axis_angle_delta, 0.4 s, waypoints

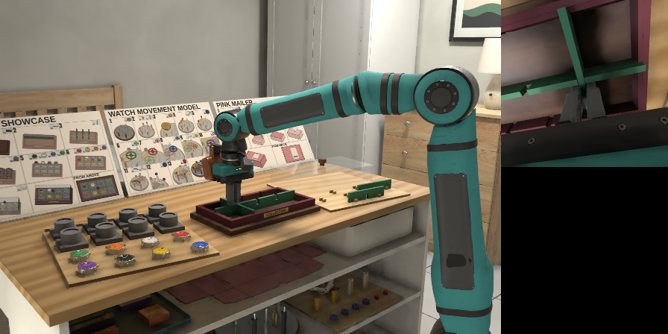R 679 -50 44, 0 0 -100, 42 91 0, 8. Base. Camera 47 1175 485, 42 -88 -23, -90 -43 1

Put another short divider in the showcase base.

position: 0.0 0.0 0.5; rotation: 0.57 0.73 0.38 0.1; gripper: 2.0
base: 0.0 0.0 0.0
